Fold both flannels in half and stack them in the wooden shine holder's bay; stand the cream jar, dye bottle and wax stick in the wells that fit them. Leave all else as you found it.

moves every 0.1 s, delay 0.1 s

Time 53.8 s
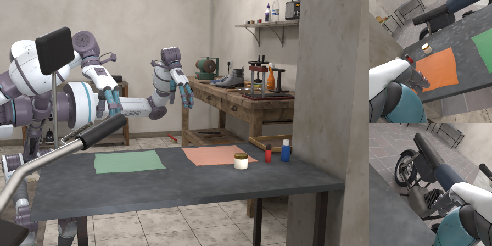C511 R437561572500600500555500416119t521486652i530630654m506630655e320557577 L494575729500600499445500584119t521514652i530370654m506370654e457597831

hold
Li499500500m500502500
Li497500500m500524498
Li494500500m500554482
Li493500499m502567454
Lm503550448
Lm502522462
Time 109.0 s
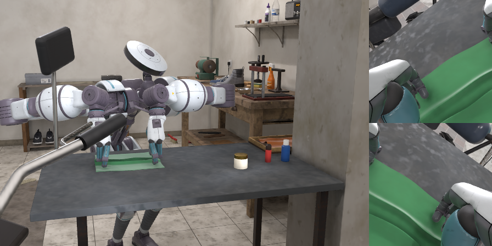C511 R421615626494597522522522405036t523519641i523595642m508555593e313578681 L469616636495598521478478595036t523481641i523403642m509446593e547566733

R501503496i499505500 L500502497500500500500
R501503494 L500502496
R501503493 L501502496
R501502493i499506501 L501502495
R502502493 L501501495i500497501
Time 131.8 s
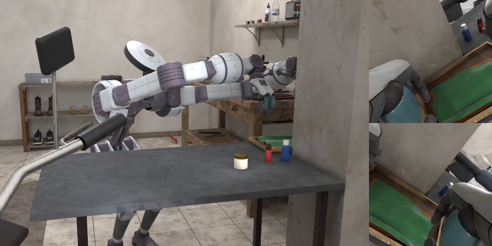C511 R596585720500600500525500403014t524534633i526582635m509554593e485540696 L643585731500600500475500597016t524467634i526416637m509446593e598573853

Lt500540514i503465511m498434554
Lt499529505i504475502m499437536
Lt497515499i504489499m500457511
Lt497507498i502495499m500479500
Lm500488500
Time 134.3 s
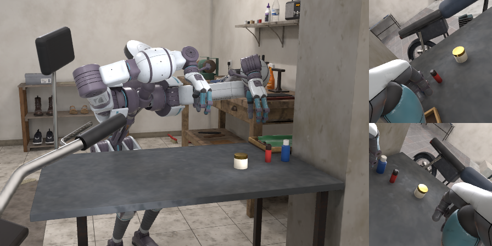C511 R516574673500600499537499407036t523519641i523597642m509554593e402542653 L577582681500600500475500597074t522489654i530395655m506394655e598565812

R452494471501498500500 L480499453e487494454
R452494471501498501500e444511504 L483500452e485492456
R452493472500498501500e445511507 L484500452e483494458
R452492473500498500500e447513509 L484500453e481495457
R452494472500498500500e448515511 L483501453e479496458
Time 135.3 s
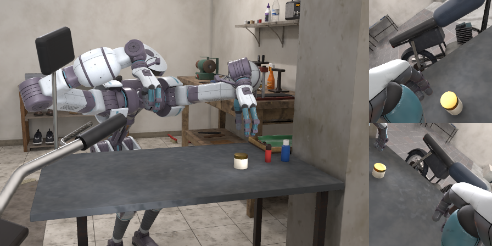C511 R464567643500600499545499410036t523519641i523597642m509554593e346557660 L558585631500600501475499597080t521492654i530392655m505392655e578562764

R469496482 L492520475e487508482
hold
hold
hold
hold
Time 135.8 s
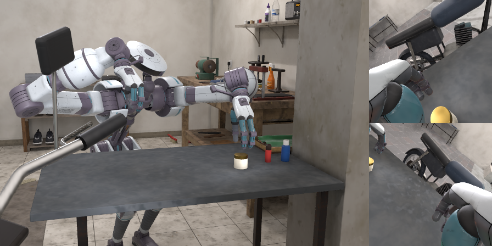C511 R452565636500600499546499411036t523519641i523597642m509554593e336563665 L554593621500600500474500597081t521492654i530392655m505391655e572564756

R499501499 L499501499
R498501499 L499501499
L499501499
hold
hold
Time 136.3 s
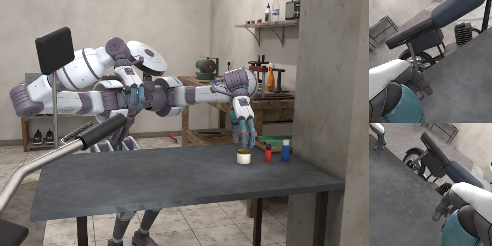C511 R451566635500600499546499411036t523519641i523597642m509554593e336563665 L554593620500600500475500597081t521492654i530392655m505391655e572565755

L500500500
hold
L501500505
L505502518
R500500500 L510503529
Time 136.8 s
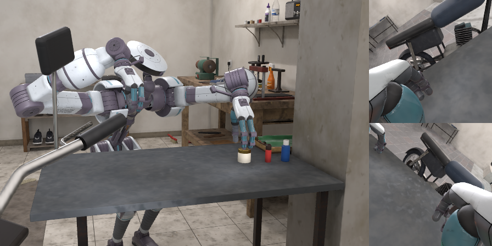C511 R451566635500600499546499411036t523519641i523597642m509554593e336563665 L554594621500600500475500597081t521492654i530392655m505391655e572565756

L512504534
L511505533e521504530
L510508530e519505530
L508512524e514505522
L504518513
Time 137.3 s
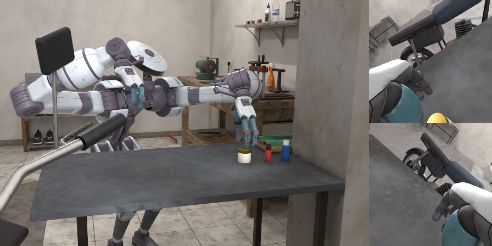C511 R451566635500600499546499411036t523519641i523597642m509554593e336563665 L559596637500600499474501597081t521492654i530392655m505391655e583568771

L501523504
L500522500
L500516499
L500512500
L500509500
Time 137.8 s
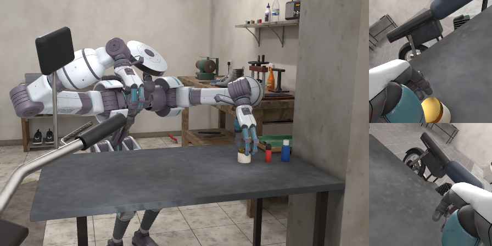C511 R451566635500600499546499411036t523519641i523597642m509554593e336563665 L560606640500600500475500597081t521492654i530392655m505391655e586573775

hold
L500501500
hold
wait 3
L501499501
hold
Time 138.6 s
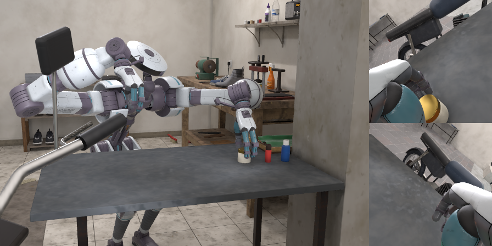C511 R451566635500600499546499411036t523519641i523597642m509554593e336563665 L560609640500600500475500597081t521492654i530392655m505391655e586574775

L501499501
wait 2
Lt500501500i500499500
Lt500498500i500502500m500504500
Lt500496500i500503500m500505500
Lm500505500
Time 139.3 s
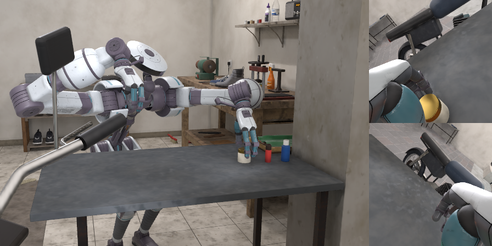C511 R451566635500600499546499411036t523519641i523597642m509554593e336563665 L560608640500600500475500597080t521493654i530392655m505392655e586574775

Lt500497500i500503500m500505500
Lt500497500i500504500m500505500
Lt500497500m500505500
Lt500497500i500504500m500505500
Lt500497500i500504500m500506500
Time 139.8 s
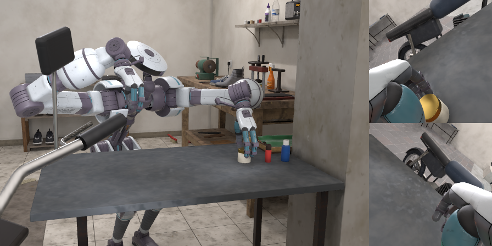C511 R451566635500600499546499411036t523519641i523597642m509554593e336563665 L560608640500600500475500597068t522487654i530397655m505400655e586574775

Lt500496500i500504500m500506500
Li500505500m500506500
Lt500496500i500505500m500500499
Lt500496500i500506500
Lt500496500i500502500m500498500
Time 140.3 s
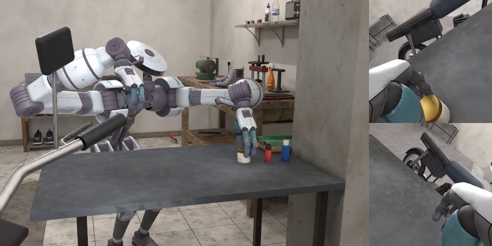C511 R451566635500600499546499411036t523519641i523597642m509554593e336563665 L560608640500600500475500597057t522483654i530403655m505408655e586574775

Lt500495500
Lt500495500i500499500
Lt500495500
Lt500495500
Lt500495500
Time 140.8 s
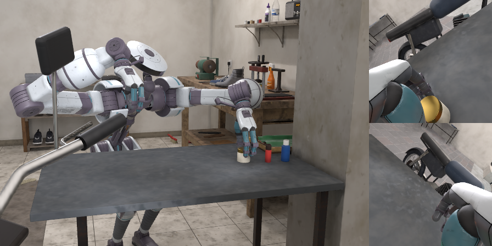C511 R451566635500600499546499411036t523519641i523597642m509554593e336563665 L560608640500600500475500597050t522476654i530405655m505405655e586574775

Lt500495500
Lt499500500
Lt500496499i500505499m500502499
Lt500491498i500509499m500504499
Lt501486497i500511498m500505499
